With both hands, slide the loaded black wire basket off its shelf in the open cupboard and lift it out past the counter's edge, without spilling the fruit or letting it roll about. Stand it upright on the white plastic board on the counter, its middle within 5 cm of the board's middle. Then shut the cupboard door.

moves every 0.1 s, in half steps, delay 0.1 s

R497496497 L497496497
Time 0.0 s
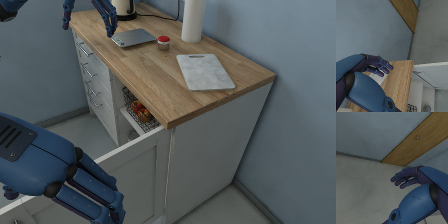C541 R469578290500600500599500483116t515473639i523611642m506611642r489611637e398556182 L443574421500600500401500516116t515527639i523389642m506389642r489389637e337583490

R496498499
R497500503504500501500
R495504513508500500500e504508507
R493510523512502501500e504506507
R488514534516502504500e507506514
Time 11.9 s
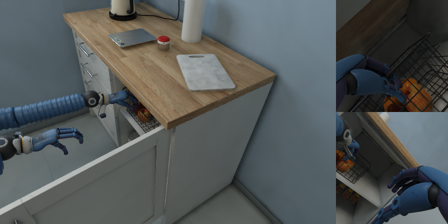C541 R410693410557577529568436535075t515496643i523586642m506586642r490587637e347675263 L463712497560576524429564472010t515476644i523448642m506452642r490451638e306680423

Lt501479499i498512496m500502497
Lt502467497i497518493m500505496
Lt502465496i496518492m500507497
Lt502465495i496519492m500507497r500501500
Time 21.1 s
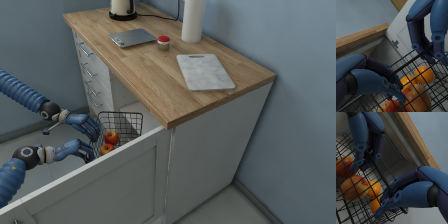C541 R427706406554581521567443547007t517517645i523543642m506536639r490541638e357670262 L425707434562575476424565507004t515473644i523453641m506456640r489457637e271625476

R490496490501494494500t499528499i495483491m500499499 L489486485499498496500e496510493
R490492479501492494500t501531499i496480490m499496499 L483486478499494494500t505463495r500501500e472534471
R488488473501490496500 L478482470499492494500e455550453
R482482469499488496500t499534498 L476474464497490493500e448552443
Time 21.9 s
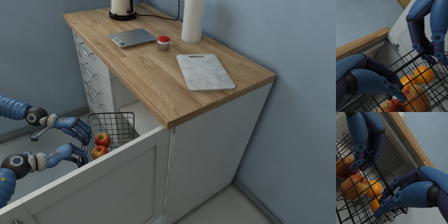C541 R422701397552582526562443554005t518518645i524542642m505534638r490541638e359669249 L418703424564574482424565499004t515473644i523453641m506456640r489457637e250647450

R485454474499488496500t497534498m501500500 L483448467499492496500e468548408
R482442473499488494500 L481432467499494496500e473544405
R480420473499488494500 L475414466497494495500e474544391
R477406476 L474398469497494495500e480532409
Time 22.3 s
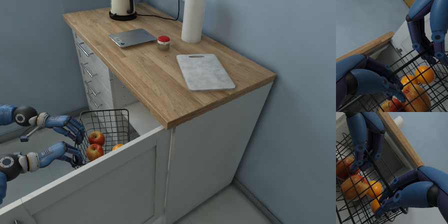C541 R420691391550582528559444558005t517518645i524542642m506534638r490541638e365665240 L414693419565574486424565494004t515473644i523453641m506456640r489457637e241663422

R477396484 L475390476e486508454
R475396494 L480386489501502496500e490490506
R474394504501500494500 L482386500501506496500
R473394512501506494500e519484535 L486386509501510496500
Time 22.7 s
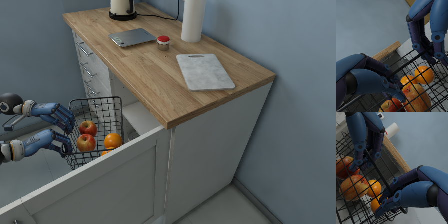C541 R415671388549582529559444559005t517518645i524542642m506534638r490541638e371660236 L409673416565574487424565493004t515473644i523453641m506456640r489457637e237668408

R471394518501510494500t496534498i492481489m500500501e517484551 L489386514501514496500
R473394518501512494500e515484561 L494386515501518496500
R477398519501514494500e526470564 L499388514501520496500
R480402516502516492500t497534498m499497498e546448558 L504394509499520496500
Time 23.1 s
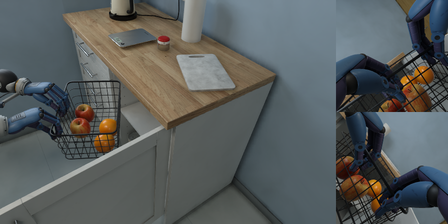C541 R411651392551582525564444552005t517518645i524542642m506535639r490541638e374657246 L407652419564575481424565501004t515473644i523453641m506456640r489457637e237659424

R484408509500516492500e545446555 L507400504499520496500
R488412499499516494500e550436549 L512406494499520498500
R493410494499518496500e554426543 L518404486499522498500
R501408486497518495500e566404534 L526404475497522495500
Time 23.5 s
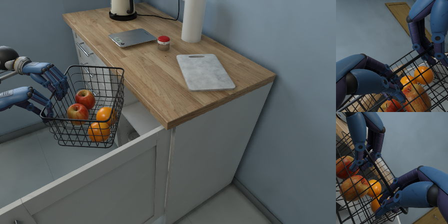C541 R409633392554582518571444542005t517518645i524542642m505534639r490541638e383647256 L409634420560575473424564512004t515473644i523453641m506456640r489457637e242645447

R507408477496518493500e568392524 L532404468497522495500
R515414471496514493500t497534498i492480489m500499499e572382510 L538412461497520495500
R524422469496512493500e568376497 L542418458495518495500
R532434468496508493500e563372486 L547430457495512495500
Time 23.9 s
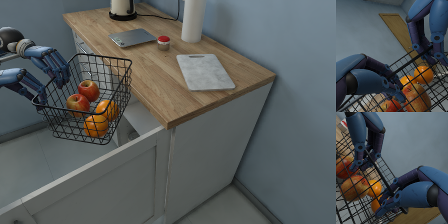C541 R412616387556582509576444533005t516518645i523542642m505534639r490541638e396627260 L416618414556574464427565521004t515473644i523453641m506456640r489457637e256635463

R539444472496504493500e556374472 L548440462
R545456473497498493500e539406466 L547450466
R548466478497494493500e520450466 L546458472t506462495m499504498
R549474483497492493500t497534498i493480488m501500500e512474466 L547466476499496498500
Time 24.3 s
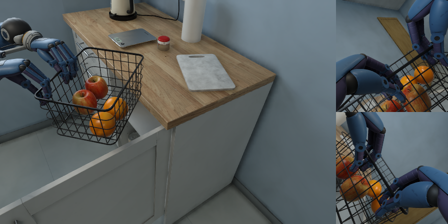C541 R422606381557582506577444531005t516518645i523541642m505534639r490541638e406605254 L426608408555574461428566523004t515473644i523453641m506456640r489457637e273631472

R550478489499490494500e510478467 L545472482499492496500
R552484496499486496500e507482469 L543478489497490495500t503463495i496515492m500505497r500502499
R553488500499484496500t497534498m499500500e504484472 L542482495497490497500
R556492507499484494500e503486476 L545486502499488498500e549522493
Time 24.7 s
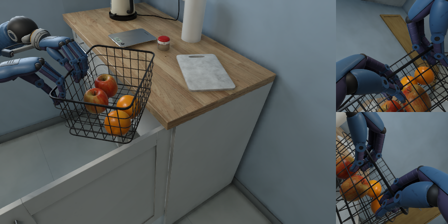C541 R433603379556582509575445535005t515518645i522542642m506535639r490541638e408602247 L436605406557574464427566519004t514474644i523453641m505456640r489458637e286631476

R558494513499482494500e504486482 L545488508499486496500e546528488
R563498523499480494500e505488489 L547492517499484496500r501500499
R567498530499476494500e503488495 L549490526499482496500
R573498539501474494500e503486503 L554490533501478496500r500502499
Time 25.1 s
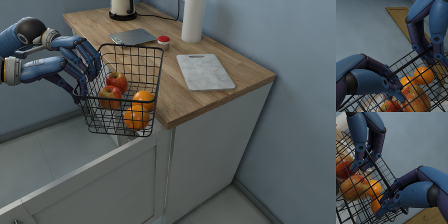C541 R446603382555582515571444543005t515518645i522542642m505535639r490541638e409599242 L446605409560574470425565511004t514474644i522453641m506456640r490457637e297635474

R580498545501472494500e504484511 L559490538501476496500
R581498549501472494500e504484517 L560490543501476496500
R582496552504472493500i494479487e504480526 L561486545501476494500
R582490552504472493500e505474532 L561482545501476494500
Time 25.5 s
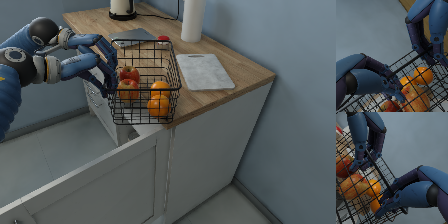C541 R464604392551582524563445554005t515518645i522542642m505535639r490541638e410595243 L459606419564574481424565499004t514474644i522454641m506456640r489458637e307640471

R584486552502472492500e507464543 L564478542501476494500
R585486550502472492500e506458545 L564478542501476494500t505463495r500501500
R585486550504472493500e506452555 L565478540501478494500
R579486547504474493500 L563478537501478494500
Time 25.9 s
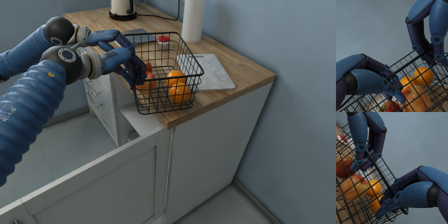C541 R484603404546582535551444565005t515518645i522542642m505535639r490541638e412584252 L475604430567574494426565485004t514474644i522453641m506456640r489458637e323643467

R574486546502476492500 L558478534501480494500r500499500
R564490542502478492500 L551484528501482494500
R555494535501482494500 L546488525499484494500
R545500529501484494500e490444578 L538494521499488496500r501502499
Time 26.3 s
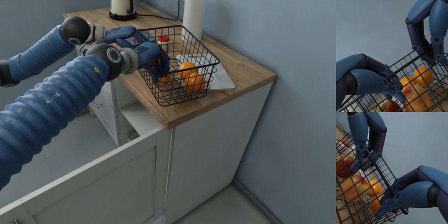C541 R498602412542582540543443570005t515518645i522542642m505535639r490541638e412574261 L485603436567574502428566477004t514474644i522453642m506456640r489457637e332644464

R535502525499486494500e486464577 L531498517499490496500
R525506518499490494500e485498564 L520502513499492496500
R513510513e487520555 L512506509
R503512507501494494500t496533498e490532537 L507506504499498496500
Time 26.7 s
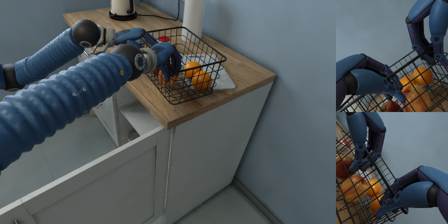C541 R506605417539582542539445574005t515518645i522542642m505535639r490541638e410565272 L491607440566575506430565471004t514474644i522453642m506456640r490458637e339647460

R495508503e492534527 L501502502
R490506500501496494500e495532521 L498498500
Re494524515
hold
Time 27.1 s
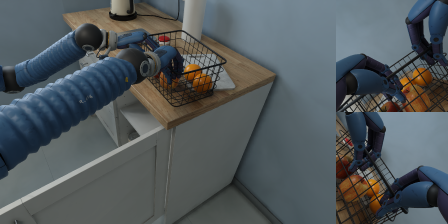C541 R507607418538582541538445574005t515518645i522542642m505535640r490541638e409568276 L492609441566575505430564470004t515474644i522453642m506457640r490458637e339648458

hold
Rt497527499i495482490
Rt499510501i498493497m500499500
Rt500499500i499500500m500501500
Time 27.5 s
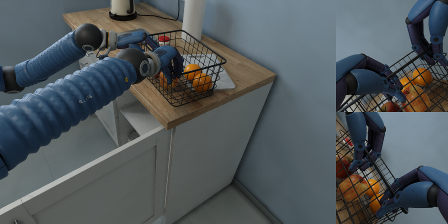C541 R507607418539582541538445574006t515518645i522542642m505535640r490541638e409569276 L492609441566575505430564470004t515474644i522453642m506457640r490458637e339648458

Ri500501500r500501500
R490496498501498496500m500502500r500502500
R490496498t499500500i500500499m500502500r500502500 L499488498501500494500
Rt499498500i500502499m500503500r500503500
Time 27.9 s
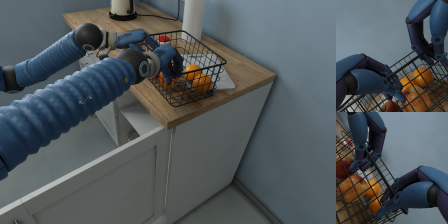C541 R507607418539582542537444575010t515515645i522544643m505537640r490543638e409569276 L492609441566575505430564470004t515474644i522453642m506457640r490458637e339648458

Rt499494499i500508499m500509501r500508500
Rt499490499i501517500m500515502r500509499
Rt500488499i500523500m500521502r500514500
Rt500489498i500520500m501522501r500517500
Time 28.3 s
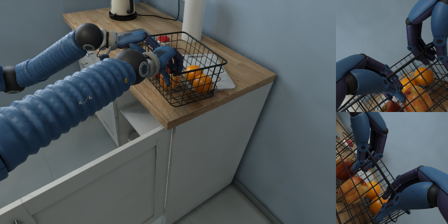C541 R507607418539582542536444575031t514507644i522557642m505550641r490552637e409569276 L493609441566575505430564469004t515474644i522453642m506456640r490458637e339648458

Rt501490498i500514500m501516500r500521501
Ri501508500m501515500r500516500
Rr500510500
Rt499500500
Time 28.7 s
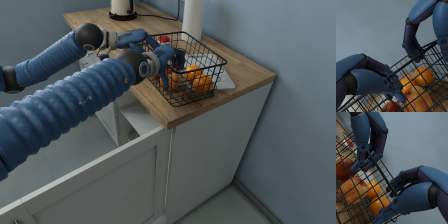C541 R507607418540582542536444575064t515496642i523576642m506573642r490575638e409569276 L493609441566575505430564469004t515474644i522453642m506456640r490458637e339648458

Rt500502500
hold
Rt500502500
Rt500502500
Rt500502500
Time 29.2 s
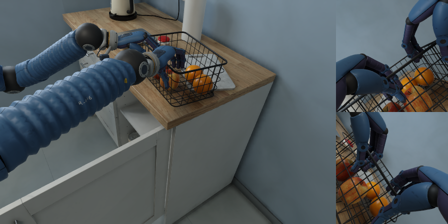C541 R507607418540582542536444575062t515500643i523577642m506576642r490577637e409569276 L493609441566575505430564469004t515474644i522453642m506456640r490458637e339648458

Rt500502500
Rt500502500
hold
Rt500502500
hold
R493494496500500500500t499502500
R493494496500500502500
hold
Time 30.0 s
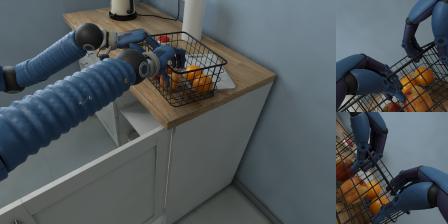C541 R507607418539582542536444575056t515506644i523577642m506576642r490577637e409569276 L493609441566575505430564469004t515474644i522453642m506456640r490458637e339648458

hold
Rt500499500
R493492496
R491478496500500498500 L494486499501500496500
R489458493 L494484499500500498500
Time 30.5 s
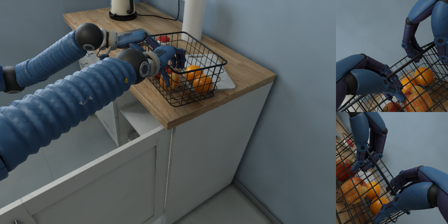C541 R507607418539582542536445575056t515506644i523577642m506576642r490577637e409569276 L493609441566575505430564469004t515474644i522453642m506456640r490458637e339648458

R486436489500500498500 L494482499500500500500
R477426482e504464491 L496484499500500500500
R464434461498496500500e509462459 L501486504499502498500
R449452437496492501500e513474425 L506488512499504496500
